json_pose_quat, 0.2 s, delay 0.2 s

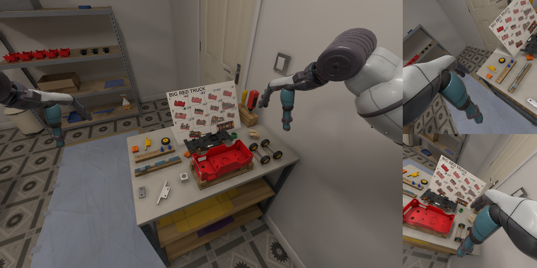R 681 -245 340, 0 0 -100, 96 29 0, 119, tips 21 -14 152, 30 130 154, 6 130 154. L 620 451 311, 0 0 -100, -100 0 0, 119, tips 21 14 152, 34 -129 154, 9 -130 154. Base. Camera 194 2 663, 76 2 -66, 2 -100 0
{"right": {"position": [0.681, -0.245, 0.340], "rotation": [0.000, -0.596, -0.803, -0.002], "gripper": 0.119, "thumb": [0.021, -0.014, 0.152], "index": [0.030, 0.130, 0.154], "middle": [0.006, 0.130, 0.154]}, "left": {"position": [0.620, 0.451, 0.311], "rotation": [0.000, 0.707, -0.707, 0.000], "gripper": 0.119, "thumb": [0.021, 0.014, 0.152], "index": [0.034, -0.129, 0.154], "middle": [0.009, -0.130, 0.154]}, "base": [0.000, 0.000, 0.000]}

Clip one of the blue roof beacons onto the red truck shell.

{"right": {"position": [0.682, -0.245, 0.340], "middle": [0.006, 0.130, 0.155]}, "left": {"position": [0.646, 0.416, 0.282], "rotation": [-0.005, 0.696, -0.718, 0.006], "gripper": 0.099, "thumb": [0.022, 0.001, 0.154], "index": [0.033, -0.114, 0.155], "middle": [0.009, -0.116, 0.154]}}
